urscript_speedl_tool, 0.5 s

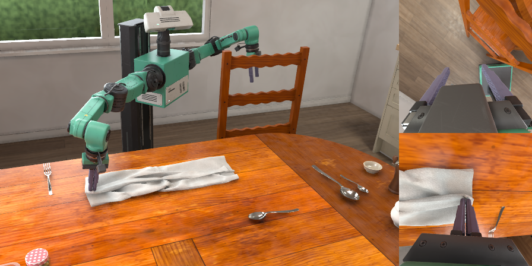R -336 774 1113, -19 97 13, -93 -14 -34, 2. L 310 635 1946, 17 99 -3, -41 5 -91, 80. Camera 1552, 2 45 90, 100 -4 0

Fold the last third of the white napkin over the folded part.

speedl(in_tool([-0.005, 0.000, -0.003, 0.01, 0.01, 0.00]), a=5) # right
rq_move(205) # right
speedl(in_tool([0.000, 0.000, 0.000, 0.00, 0.00, 0.00]), a=5) # left
rq_move(0) # left
